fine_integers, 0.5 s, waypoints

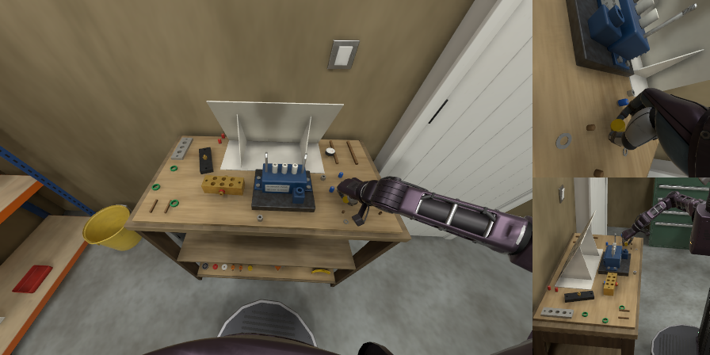R 489 -223 43, 20 -27 -94, 80 60 0, 10, tips 13 23 104, 13 53 105, 5 38 53, -8 34 48, -18 34 44. Base. Head 6 49. Camera 128 6 539, 65 7 -75, 11 -99 0
48936,-22287,4318,12608,25313,-2241,1036,1251,2259,10434,1268,5339,10531,535,3771,5253,-819,3439,4780,-1806,3410,4363,0,0,0,1061,8540

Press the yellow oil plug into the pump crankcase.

48939,-22346,4461,14004,28147,-35,0,1371,3161,10239,1376,4392,10242,534,3774,5246,-825,3451,4753,-1779,3413,4364,0,0,0,1061,8540
